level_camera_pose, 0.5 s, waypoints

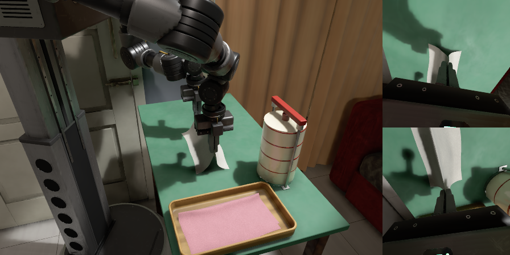R 64 530 695, 2 100 0, 98 -2 22, 2. L 17 531 910, 4 100 0, 98 -3 22, 2. Base. Camera 625, -1 54 84, 100 1 0
R516633424502600500598498522002 L504633477504600500598497522002 B500500500

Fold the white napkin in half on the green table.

R514632423503600500598497521004 L502632477503600501598497522005
